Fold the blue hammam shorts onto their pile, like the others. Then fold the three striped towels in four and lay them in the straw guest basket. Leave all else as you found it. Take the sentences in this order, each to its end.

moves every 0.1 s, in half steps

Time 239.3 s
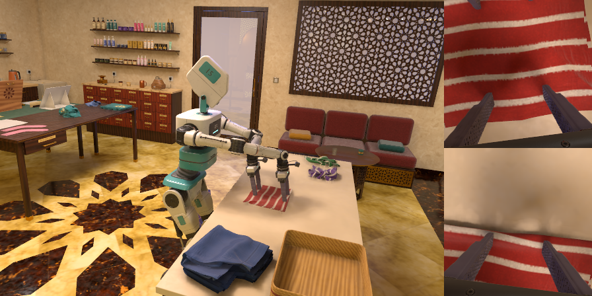C517 R606703685519598493464500407086e526619661 L565703701522597491464500407087e564637781

R500506500 L500506500
R500514500 L500512500
R500518500 L500516500e499500496
R502514499 L500514500
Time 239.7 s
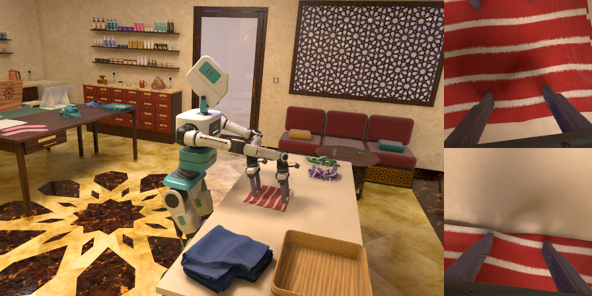C517 R606706685519598493464500407086e526620662 L565706701522597491464500407087e564637781

R500508500 L500508500
hold
R500508500500500500500
hold
R500508500500500500497 L500508500500500500497
L500508500500500500508
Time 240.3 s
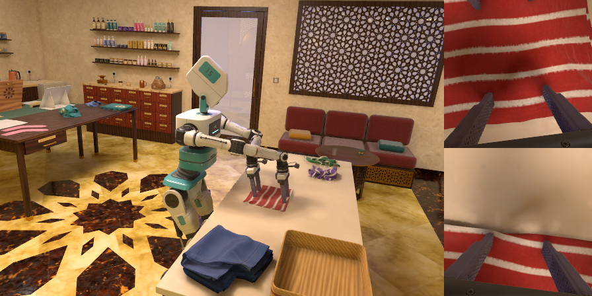C517 R606706685520598492464500407086e526620662 L565706701523597491464500407087e564637781

hold
R500508500500500500508
R499508498500500500497
L500508500501498502497
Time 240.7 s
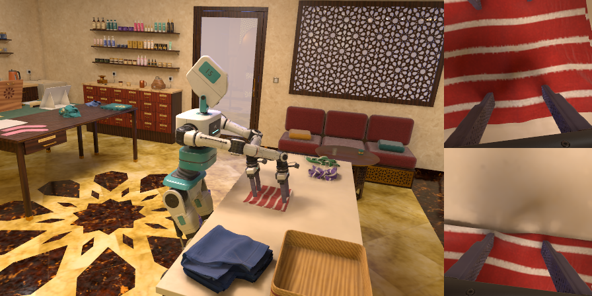C517 R606706685520598492464500407083e526620662 L565706701523597491464500407084e564637781

R500508500501500502500
R500508500501500502508 L500508500500500500500
L501508502500500500508
R498508501500500500497 L501508502500500500497
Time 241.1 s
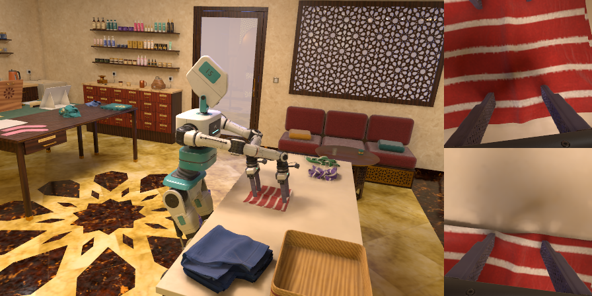C517 R606706685520598492464500407081e526621662 L564706701523597491464500407081e564637781

hold
hold
R499508498501500502497 L500508503501500502497
hold
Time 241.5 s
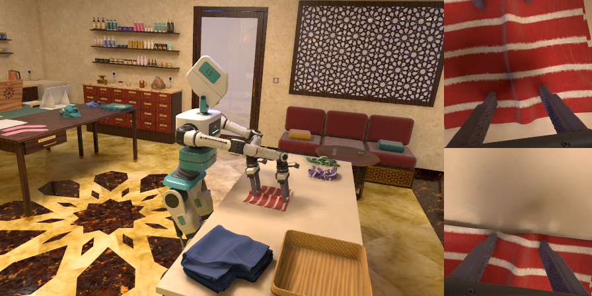C517 R606706685520598492464500407075e526620662 L564706701523597491464500407076e564637781

R498508501500500500497 L501508502501500502497
hold
R500508500501500502497 L501508502500500500497
hold
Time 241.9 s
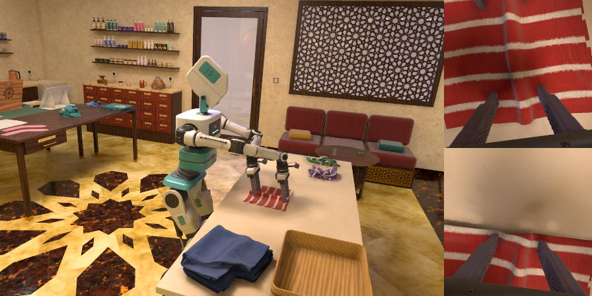C517 R606706685520598492464500407069e526620662 L565706701523597491464500407070e564637781

R498508501500500500497 L501508502500500500497
hold
R498508501501500502497 L501508502501498502497
hold
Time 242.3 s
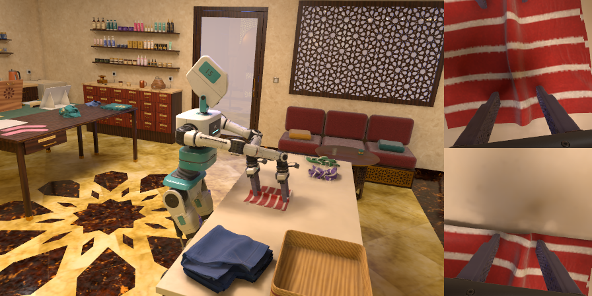C517 R606706685520598492464500407064e526620662 L565706701523597491464500407065e564637781

R498508501500500500497 L500508500500500500497
hold
R500508500501500502497 L500508503500500500497
hold
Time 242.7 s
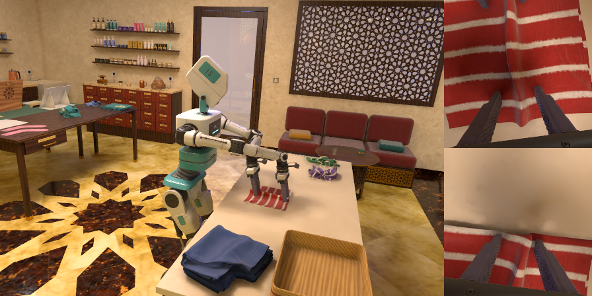C517 R606706685520598492464500407058e526620662 L565706701523597491464500407059e564637781

R498508501500500500497 L501508502501500502497
hold
R498508501500498500497 L500508500500500500497
hold
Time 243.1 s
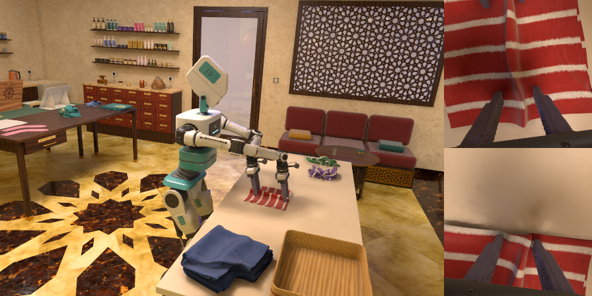C517 R606706685520598492464500407053e526620662 L565706701523597491464500407053e564637781

R499508498501500502497 L500508503501500502497
hold
R498508501501500502497 L501508502500500500497
hold
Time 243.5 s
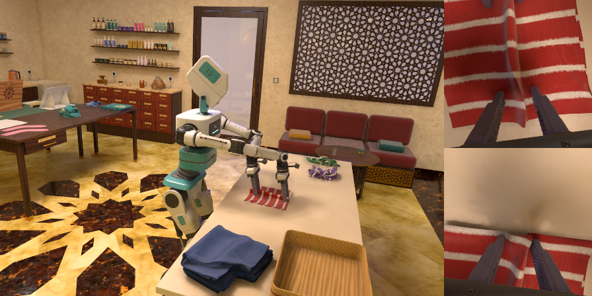C517 R606706685520598493464500407047e526620662 L565706701523597491464500407048e564637781

R498508501500500500497 L501508502501498502497
hold
R500508500501500502497 L500508500500500500497
hold
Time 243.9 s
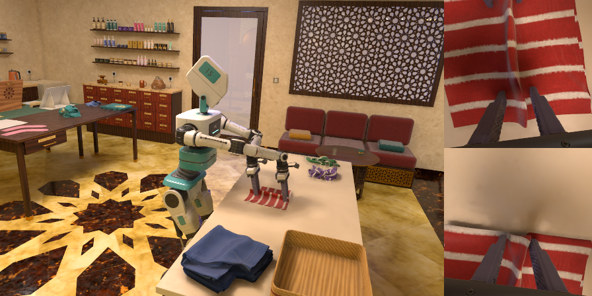C517 R606706685520598492464500407041e526620662 L565706701523597491464500407042e564637781

R498508501500500500497 L500508503500500500497
hold
R498508501500500500497 L501508502501500502497
hold
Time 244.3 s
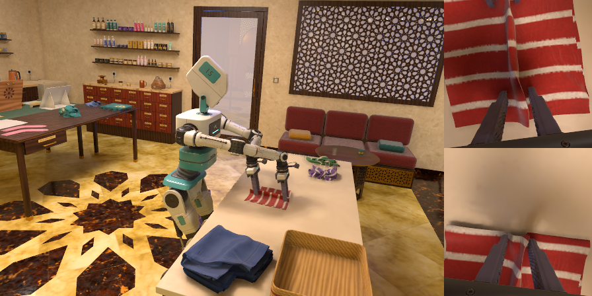C517 R606706685520598492464500407036e526620662 L565706701523597491464500407037e564637781

R500508500501500502497 L501508502501500502497
hold
R498508501501500502497 L501508502500500500497
hold
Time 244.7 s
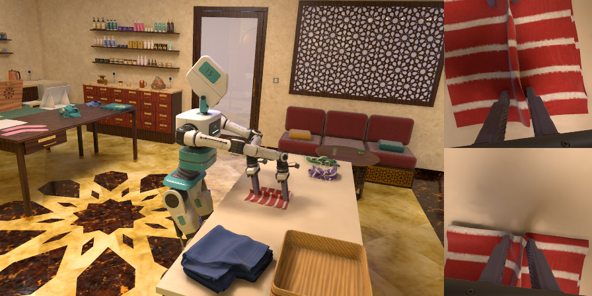C517 R606706685520598493464500407031e526620662 L565706701523597491464500407031e564637781

R498508501500500500497 L500508503502498499497
hold
R499508498501500502497 L500508500501500502497
hold
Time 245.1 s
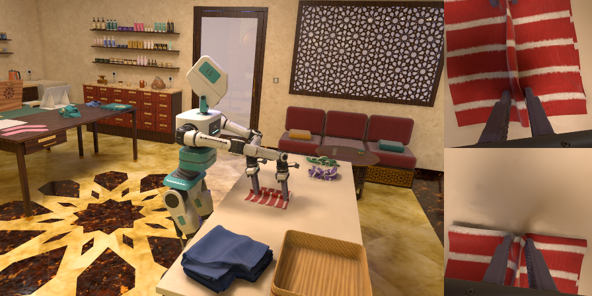C517 R606706685520598493464500407025e526620662 L565706701523597491464500407026e564637781

R498508501500500500497 L501508502500500500497
hold
R498508501498500501497 L500508503501500502497
hold
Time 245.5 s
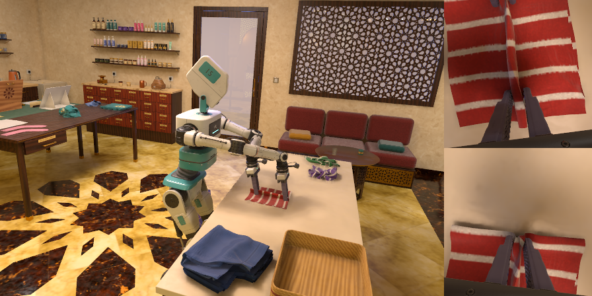C517 R606706685520598492464500407020e526620662 L565706701523597491464500407021e564638781

R499508498501500502497 L501508502501500502497
hold
R499508498501500502497 L500508503502500499497
hold
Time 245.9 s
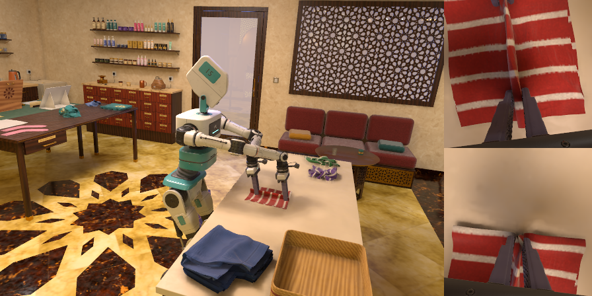C517 R606706685520598493464500407015e526620662 L564706701523597491464500407016e564638781

R499508498498500501497 L500508503501500502497
hold
L501508502501498502497
hold
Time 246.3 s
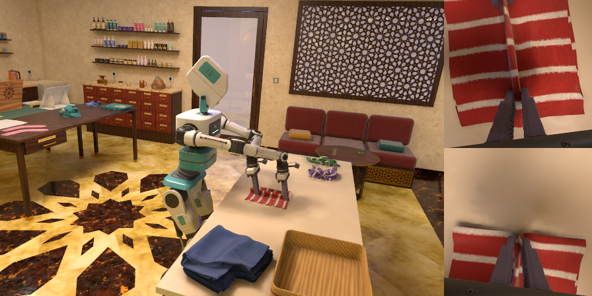C517 R606706685520598492464500407014e526620662 L564706701522597491464499407012e564638781

R499508498500500500497 L500508503502500499500
R499508498500500500508
R499508498501500502508
L501508502501500502500
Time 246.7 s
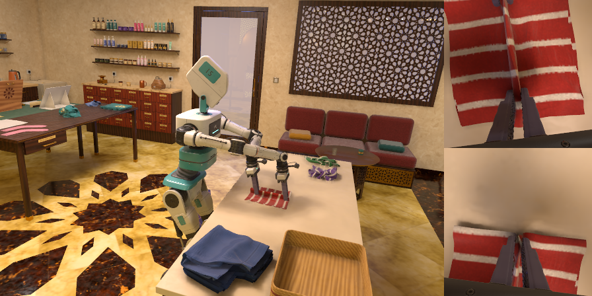C517 R606706685520598493465500407012e526620662 L564706701523597491464500407012e564638781

hold
R499508498498500501500
hold
hold
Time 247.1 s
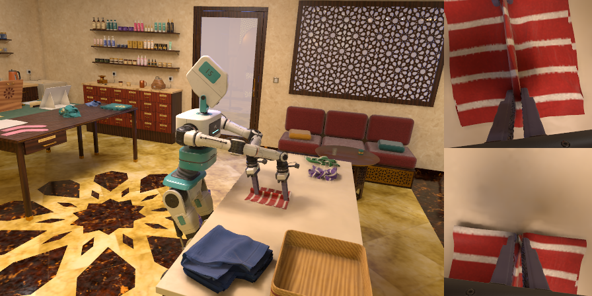C517 R606706685520598493464500407012e526620662 L564706701523597491464500407012e564638781

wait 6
R499508498500500500490 L500508503500500500494
L500508503500500500494
L501508502501500502494
hold
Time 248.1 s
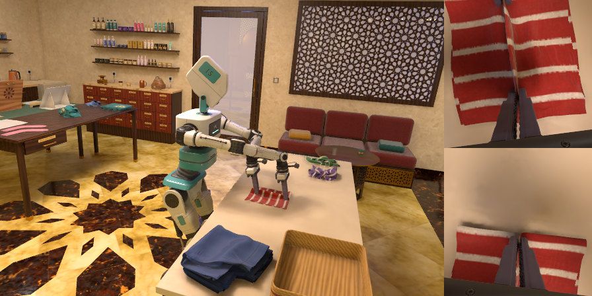C517 R606706685520598493465500407006e526620662 L565706701523597491464499407005e564638781

hold
hold
L498508501500500500490
hold
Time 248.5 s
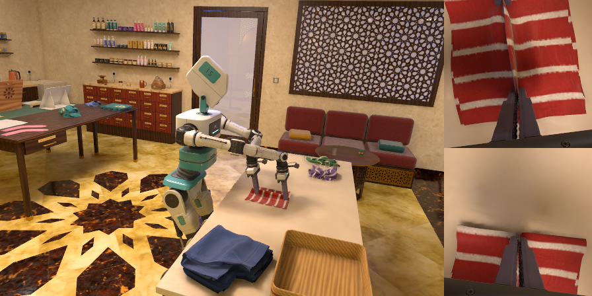C517 R606706685520598493465500406005e526620662 L565706701523597491464500407005e564638781

hold
R499502498 L498502501
R499496498 L498498501
R500488497 L498488501
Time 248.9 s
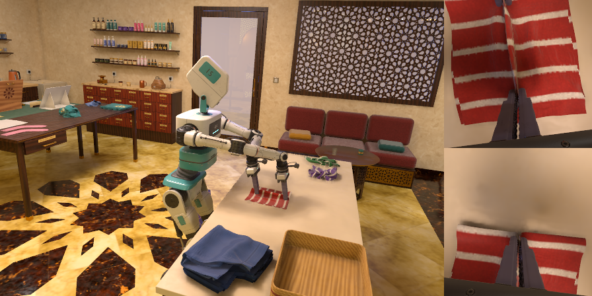C517 R606705685520598493464500407005e526620661 L565705701523597491464500407005e564638781

R502478499 L498478501
R502476499 L500476500
R502476499 L500476500
R502476499 L500476500
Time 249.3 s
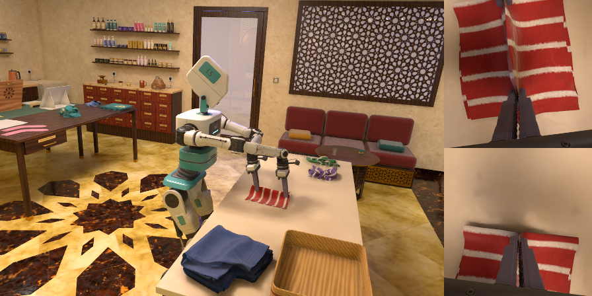C517 R606700685520598493464500407005e526617660 L565700701523597491464500407005e564635781

R500476500 L500478500
R500482500 L497482500
R500488500 L498486501
hold
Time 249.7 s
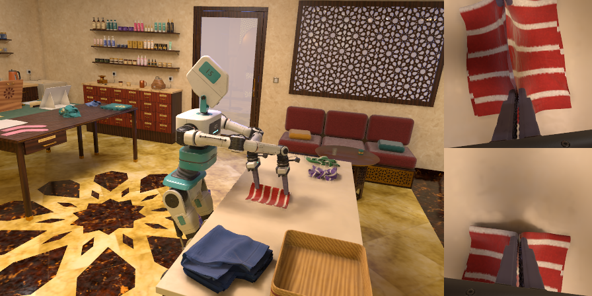C517 R606696685520598493464500407005e526615660 L565696701523597491464499407005e565634781

hold
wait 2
R501494502 L497496500
R501488502 L498488501
R498476501500502500500 L497476502
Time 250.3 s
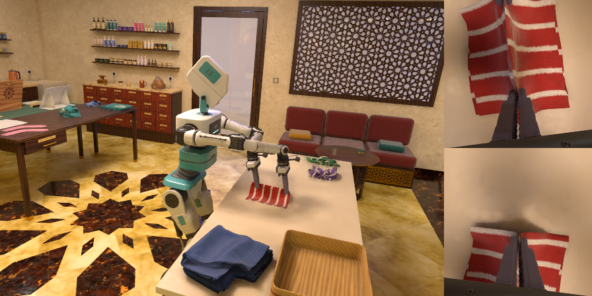C517 R606695685520598493464500407005e526614660 L565695701523597491464500407005e565633781

R496466501 L495466503500502500500e506476501
R493454500500504500500 L495454506
R493446500500506500500 L494446509503504500500
R490438500498506501500 L494438512501508502500
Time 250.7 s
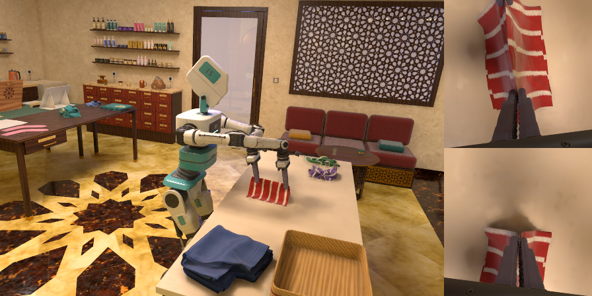C517 R605687686520598492462500407005e525609658 L564687702523597490463500407005e566628782

R490434500498508501500 L493436515500510500500
R490438500500512500500 L495440518500512500500
R489446498500516500500 L498448518500514500500
R488454494500520500500 L501456522502518499500
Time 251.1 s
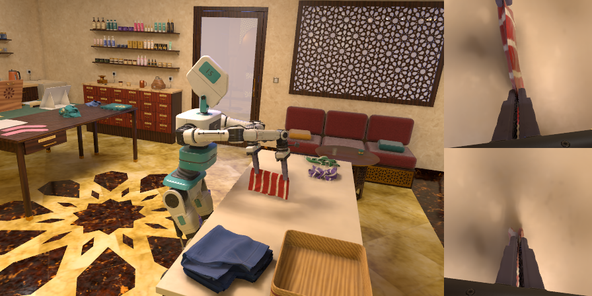C517 R602674686519598491456500410005e523602657 L563674706522597488455499411005e568622785

R487456492499522498500 L503460525502522499500
R484460492500526497500 L506464525502526499500
R480462489500530497500 L508468529500530497500
R480464489499534496500e488468494 L511470529499532496500
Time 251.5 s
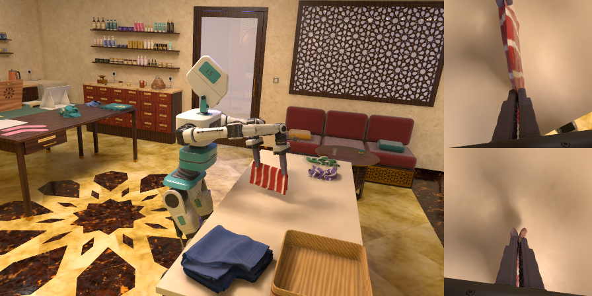C517 R599665685518598488441501419005e521596655 L564665711521597485440501420005e569618793

R479466488499536496500 L514472530499534496500
R478470489499536496500 L515476528500534497500
R476474490499536496500 L518478526502536496500
R476476490499538496500 L520480525501536494500
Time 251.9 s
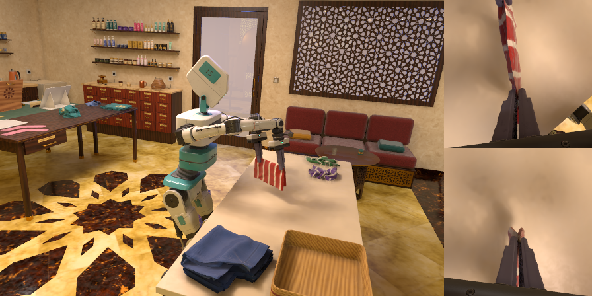C517 R595658683518597483422503437005e519590654 L567660717519596479422502438005e569617802

R476476490501536494500 L522482524501534494500e497488541
R477480492501534494500 L522484521501532494500
R479482495501532494500 L523484518503530493500
R480484497499530496500 L523486515503530493500
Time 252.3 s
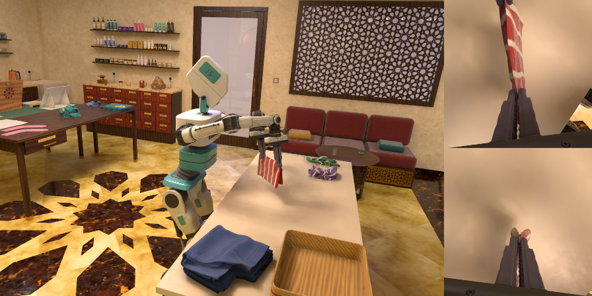C517 R589653681517596478408508462005e516586652 L572655722518595475408507462005e569615810

R480484497501530494500 L525486514501530494500
R480486499501530494500 L525486514501530494500
R478488501503530493500 L525486512503530493500
R478488501503530493500 L525486512503530490500
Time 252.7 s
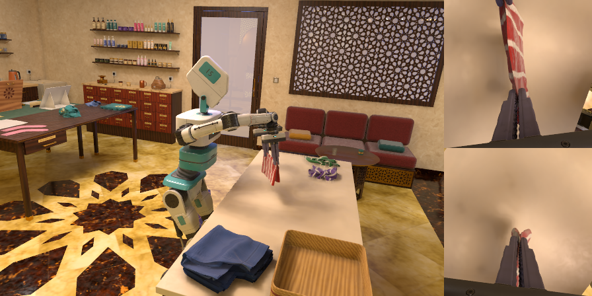C517 R585649681516596475402513483005e515583651 L578652725516595472402511484004e568615814

R480488502503530493500 L524486510503530490500
R479490505503530493500 L525486507503528490500
R479492505501530492500e490482500 L526488506503528490500
R479496505501528492500e490482500 L523488505503528490500
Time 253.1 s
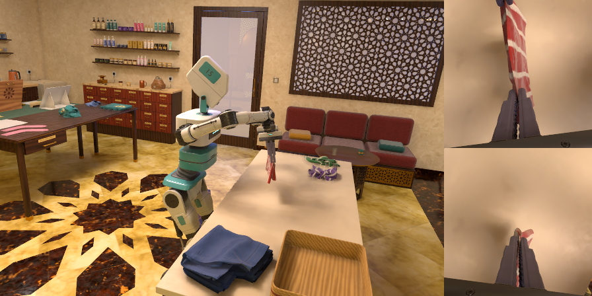C517 R581647682516595474402518503005e513580651 L583650726516594470402518503004e568614816

R480498507504526492500 L522490504503526490500
R483498507503524493500 L521492502504524492500
R486500505503522493500 L517494500503520493500
R489502505501516494500 L513496501503516493500
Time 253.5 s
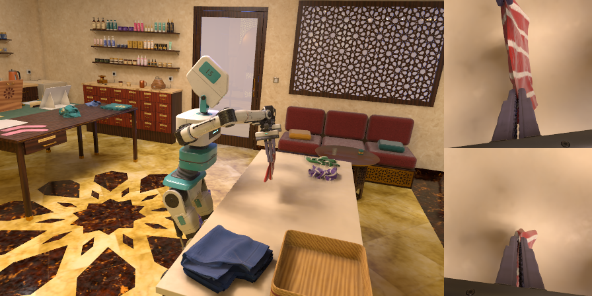C517 R577647684517595473405523522005e511578650 L587648727515594469405523522004e568613816

R492502503502512496500 L510496503501512494500
R494502502502508499500 L506498501502508496500
R496500501502506499500 L506498501
L503500500502502499500
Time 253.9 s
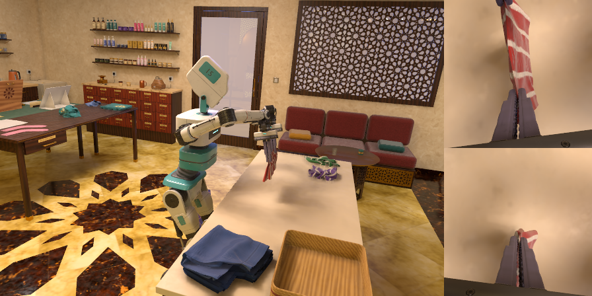C517 R575647685517595473408526530005e511578650 L589647727516594469408526530004e568613816

hold
hold
hold
hold
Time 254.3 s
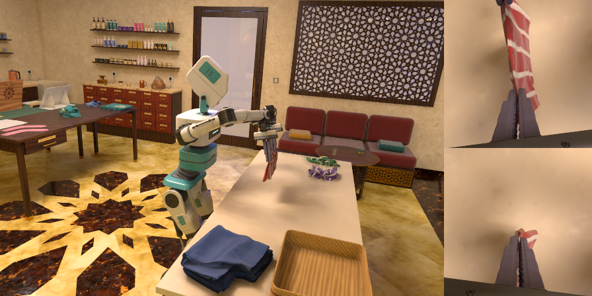C517 R575647685518595473408526531005e511578650 L589647727516594469409526531004e568613816

hold
hold
B500500498
B500500494
B500500487
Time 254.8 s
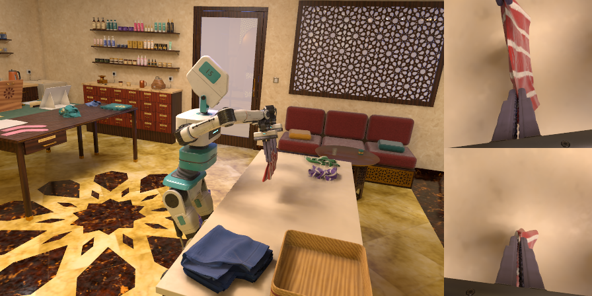C517 R575647684517595473409526532005e510578649 L589647726516594469409526532004e568613815

B500500480
L500500500 B500500473
B500500466
B500500460
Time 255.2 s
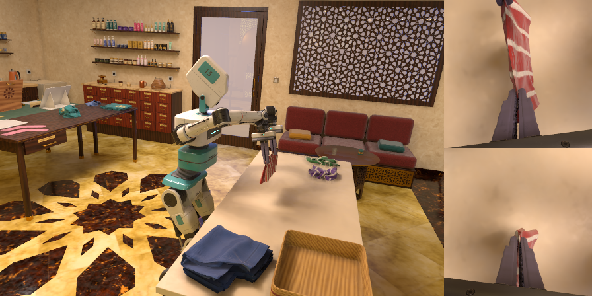C517 R569647675515595471411526539005e502578646 L587647716513594468411526539004e573613806

R498500497 L499500498 B500500454
B500500449
B500500443
L500500500500500500500 B500500438
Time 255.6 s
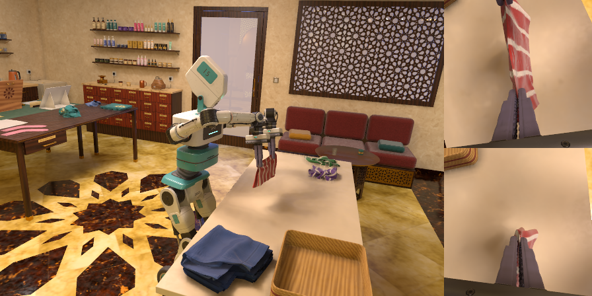C517 R557647659511595469418526552005e486578640 L581647696508594466418526552004e581613788

B500500434
B500500430
R499502498 B500500426
B500500423
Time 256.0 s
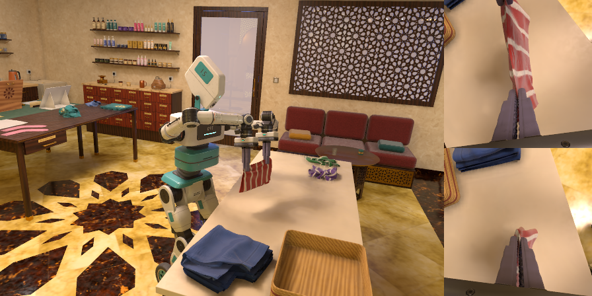C517 R536647640504595468431526568005e463578637 L567647672501594465431526568004e587613761

B500500420
B500500418
R497498500498502501500 B500500417
B500500417
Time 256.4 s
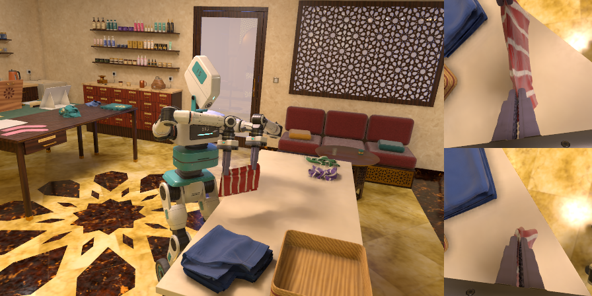C517 R508647625496595468450526583005e436578640 L546647648492594466450526583004e587613730

R499500498 B500500417
B500500417
B500500417
B500500419
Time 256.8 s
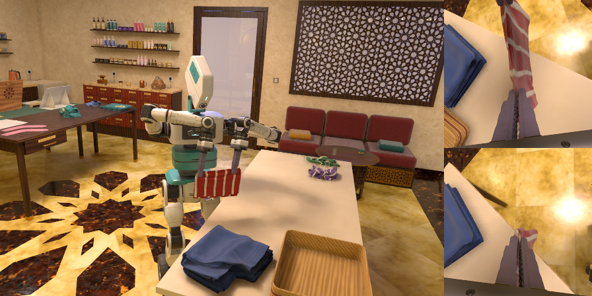C517 R475647617488595470473526593005e410578650 L518647629484594469473526593004e579613698

B500500421
B500500424
B500500427
B500500431
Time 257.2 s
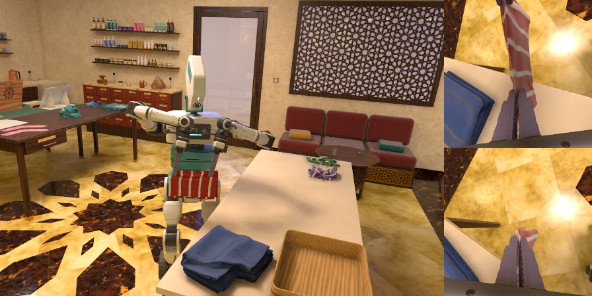C517 R445647617481595473495526596005e389578664 L489647619477594474495526596004e564613672

B500500435
B500500440
R500500500 B500500445
B500500450
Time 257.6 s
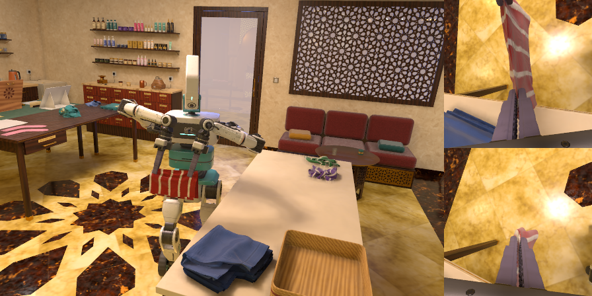C517 R421647622476595477513526596005e375578679 L465647616473594478513526596004e549613654

B500500456
L503500500 B500500462
B500500469
R500500500 B500500475
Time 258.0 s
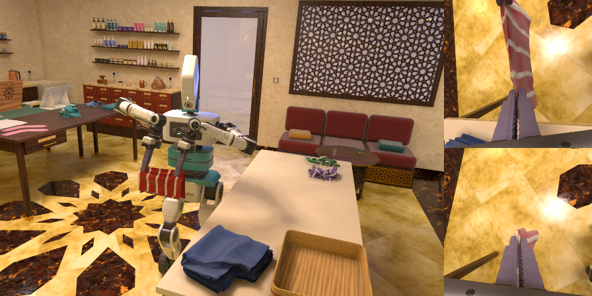C517 R407647628474594480524526593005e367578689 L449647616470594482524526593004e537613644

B500500482
R502500499 L504500499 B500500489
R502500499500500500500
B503500499
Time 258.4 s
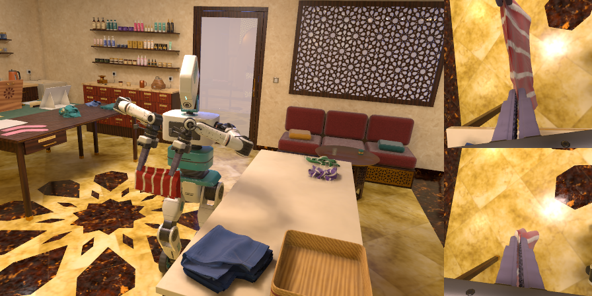C517 R402647629473594482528526592005e366578693 L445647617470594483528526592004e533613642

R498500501 B509500500
B517500500
B523500500
B530500500
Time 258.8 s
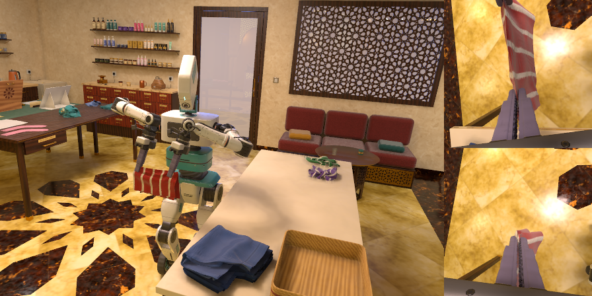C517 R401647623473594481527526593005e364578687 L443647611469594483528526592004e532613635

B536500500
B541500500
B546500499
B551500499
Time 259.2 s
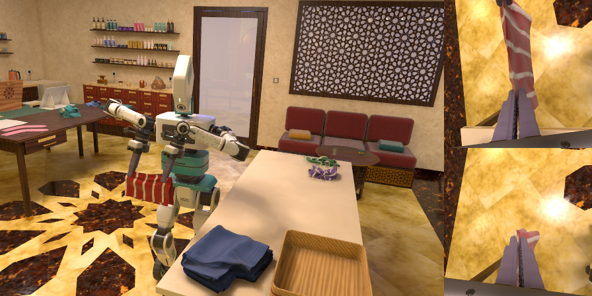C517 R396647607473594481528526592005e358578670 L438647594469594483528526592004e526613619

B556500500
B560500500
B564500499
B567500499
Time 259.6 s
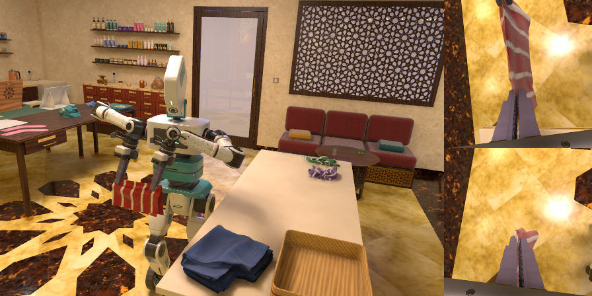C517 R388647582473595481528526592005e351578645 L430647569469594483528526592004e519613594

B569500500
B570500500
B571500499
B572500499
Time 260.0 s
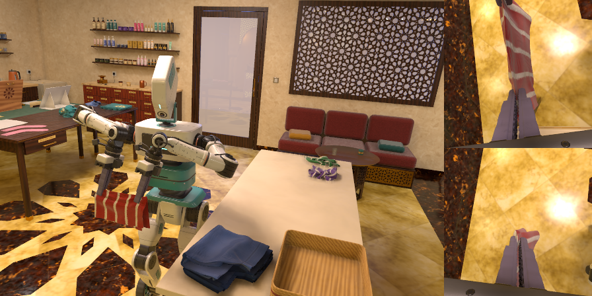C517 R378647553473595481528526592005e341578616 L421647540469594483528526592004e509613564

B573500500
B572500500
B570500499
B568500499
